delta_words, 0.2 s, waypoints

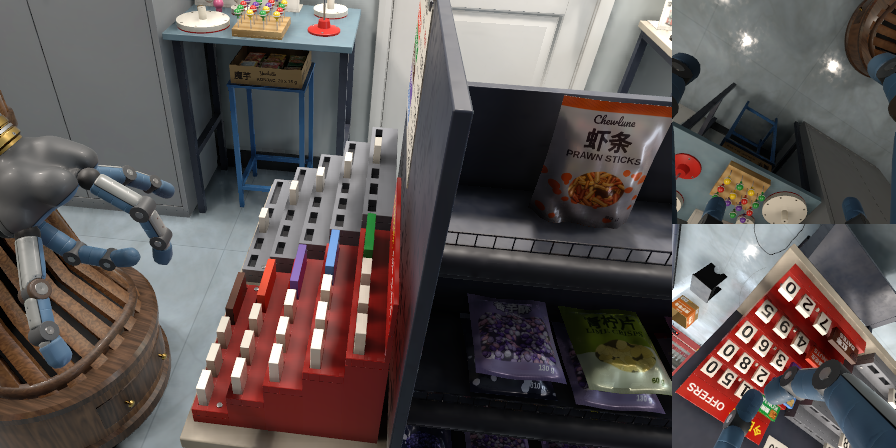R -227 436 459, 60 80 -6, 11 0 99, 195, tips 0 -142 158, -11 0 160, 0 140 160, -45 0 179. L -193 261 1461, 0 100 0, -29 0 -96, 195, tips 0 110 179, 110 0 179, 0 -110 179, -110 0 179. Camera 665, 2 62 78, 100 -4 0

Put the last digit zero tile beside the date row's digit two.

done
